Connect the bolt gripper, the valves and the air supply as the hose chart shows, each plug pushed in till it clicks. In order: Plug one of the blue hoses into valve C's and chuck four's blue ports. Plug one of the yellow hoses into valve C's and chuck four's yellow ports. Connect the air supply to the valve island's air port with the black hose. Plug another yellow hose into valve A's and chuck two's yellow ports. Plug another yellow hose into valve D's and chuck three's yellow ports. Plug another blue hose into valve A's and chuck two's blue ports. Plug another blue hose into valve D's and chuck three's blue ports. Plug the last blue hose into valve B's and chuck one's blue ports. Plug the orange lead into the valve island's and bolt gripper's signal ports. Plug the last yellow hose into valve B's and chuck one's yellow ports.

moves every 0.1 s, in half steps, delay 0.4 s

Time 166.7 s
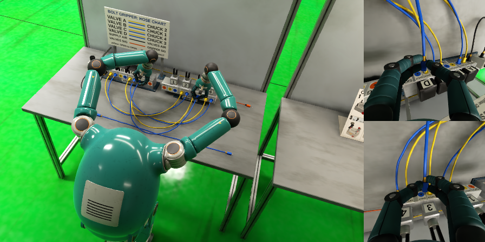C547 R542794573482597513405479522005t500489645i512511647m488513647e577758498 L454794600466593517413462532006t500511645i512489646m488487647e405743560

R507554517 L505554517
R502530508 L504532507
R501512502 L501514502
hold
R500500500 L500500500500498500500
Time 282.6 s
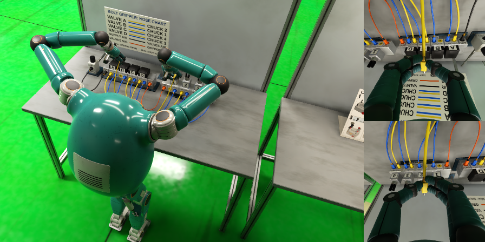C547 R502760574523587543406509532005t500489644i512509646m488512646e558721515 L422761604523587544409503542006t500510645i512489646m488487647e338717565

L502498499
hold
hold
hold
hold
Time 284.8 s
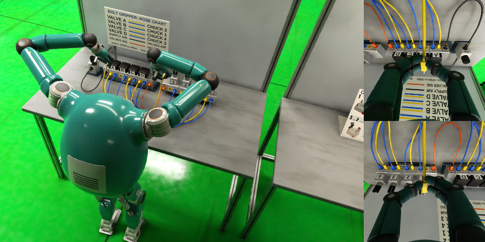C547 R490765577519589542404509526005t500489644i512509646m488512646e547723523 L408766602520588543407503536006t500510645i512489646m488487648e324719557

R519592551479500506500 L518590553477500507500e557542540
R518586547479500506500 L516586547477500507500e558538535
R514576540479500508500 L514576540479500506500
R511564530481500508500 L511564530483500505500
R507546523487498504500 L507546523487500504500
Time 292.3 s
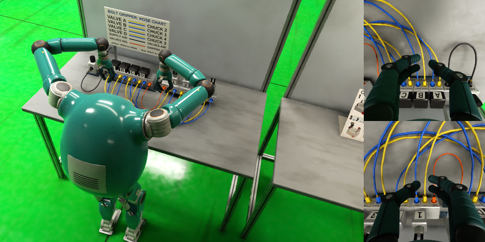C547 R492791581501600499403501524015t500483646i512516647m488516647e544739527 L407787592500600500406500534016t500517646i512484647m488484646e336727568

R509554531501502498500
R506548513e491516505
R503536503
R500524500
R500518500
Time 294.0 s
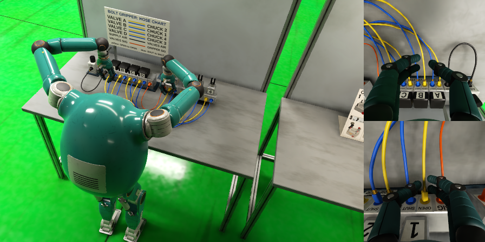C547 R497811599503600499404503528009t500487646i512513647m488513647e533749535 L407787592500600500406500534016t500517646i512484647m488484646e336727568

Rt500502499i500492499
Rt500505498i500495498m500496499
Rt500509496i500492496m500493497
Rt500510496
Rm500493498
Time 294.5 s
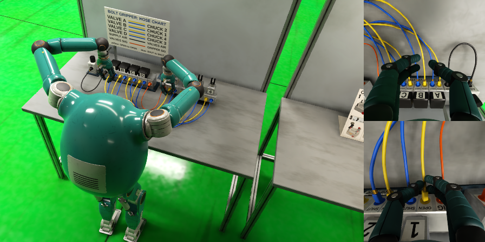C547 R497811599503600499404503528002t500491647i512508648m488512647e533749535 L407787592500600500406500534016t500517646i512484647m488484646e336727568

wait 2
R501500502
R501500504
R502500506
R502500508t500511495i500491496m500493497
R505500509t500512495i500490496m500492497
Rt500513494i500489495m500491496
Rt500515494i500488495m500490496
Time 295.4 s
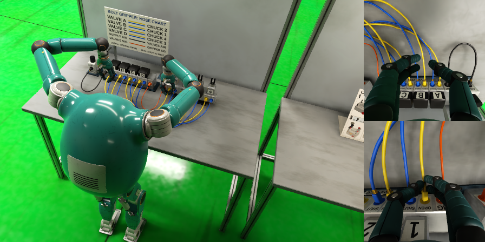C547 R497811599503600499404503528001t500491647i512507648m488511647e533749535 L407787592500600500406500534016t500517646i512484647m488484646e336727568

Rt500516492i500487494m500489495
Rm500488495
hold
hold
R505498511
R506498513
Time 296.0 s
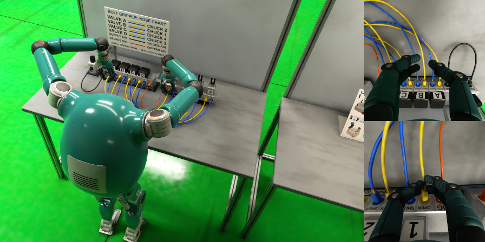C547 R497812600503600498404503528000t500492646i512507648m488511647e532749535 L407787592500600500406500534016t500517646i512484647m488484646e336727568

R508498514
hold
R508500514
R509500516
hold
hold
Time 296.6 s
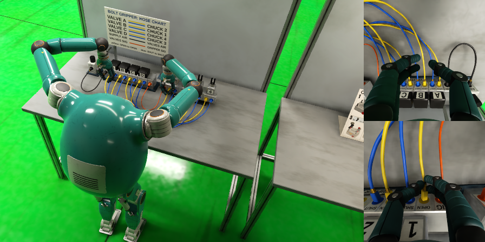C547 R497811600503600498404503527000t500492646i512507648m488511647e532749536 L407787592500600500406500534016t500517646i512484647m488484646e336727568

hold
R507500510t500513493i500489494m500490495
R506500505t500505496i500497496m500496497
R504500501t500494498i500506498m500503499
R503498497t500491500i500509500m500505500
R501498498t500491500i500509500m500506500
R499496496i500505500m500505500
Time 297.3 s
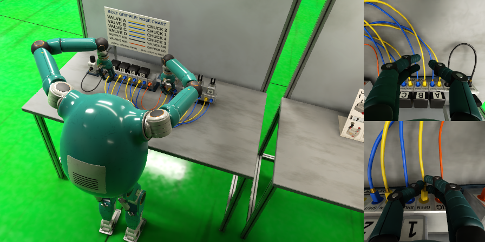C547 R497811600503600498404503527000t500492646i512507648m488511647e532749536 L407787592500600500406500534016t500517646i512484647m488484646e336727568

R498484492t500498500m500502500
R497466488
R491450478m500499500
R487444464501500502500
R485442448
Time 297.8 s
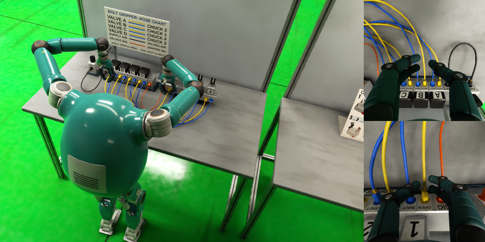C547 R497811599503600499404503528018t500482645i512517646m488517646e534748535 L407787592500600500406500534016t500517646i512484647m488484646e336727568

R482444439499500502500e534470475
R480450433499500502500
R480456431
R480466433501500502500
R481476441
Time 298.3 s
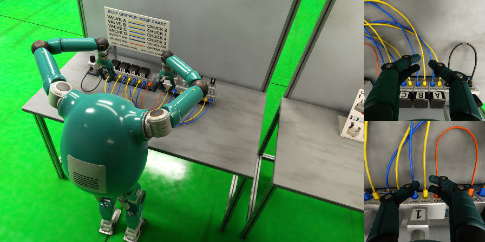C547 R495799591502600500404502528018t500482645i512517646m488517646e539743531 L407787592500600500406500534016t500517646i512484647m488484646e336727568

R487486454499500502500
R490492467
R495496483
hold
hold
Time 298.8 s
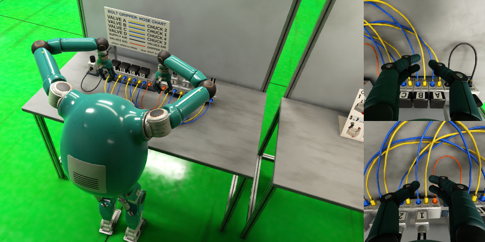C547 R489788572500600501404500528018t500482645i512517646m488517646e547738524 L407787592500600500406500534016t500517646i512484647m488484646e336727568

hold
hold
hold
hold
hold
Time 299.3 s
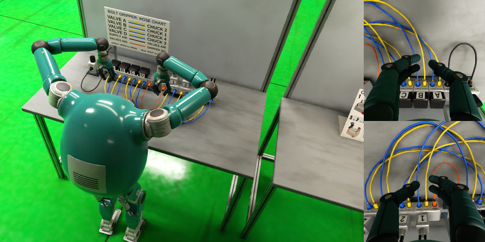C547 R488787569500600500404500528018t500482645i512517646m488517646e548738524 L407787592500600500406500534016t500517646i512484647m488484646e336727568

hold
hold
hold
hold
hold
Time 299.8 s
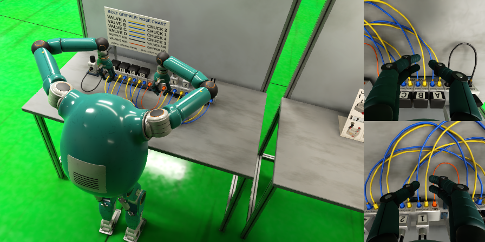C547 R488787569500600500404500528018t500482645i512517646m488517646e548738524 L407787592500600500406500534016t500517646i512484647m488484646e336727568

hold
hold
hold
hold
hold
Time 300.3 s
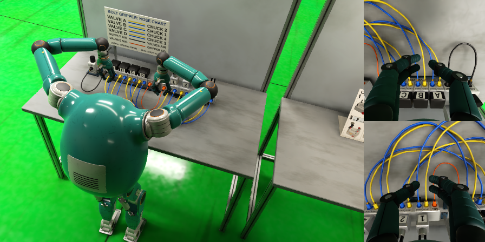C547 R488787569500600500404500528018t500482645i512517646m488517646e548738524 L407787592500600500406500534016t500517646i512484647m488484646e336727568

done
